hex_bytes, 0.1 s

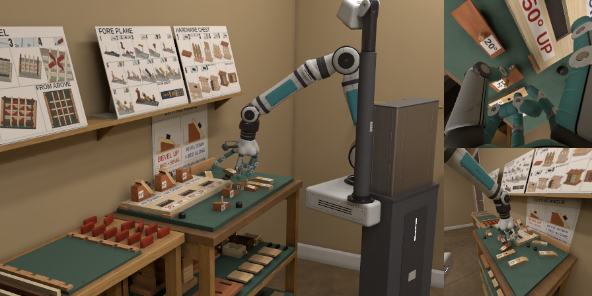R 78 573 2119, -12 99 10, 40 -4 91, 41, tips 0 -36 147, 110 -35 131, 15 20 146, -14 20 146, 20 6 93. Base. Camera 1473, 0 22 98, 100 0 0

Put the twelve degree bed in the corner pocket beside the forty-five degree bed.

7EE80C84A800800800BD1800800800800800800800800800800800800800800800800800800
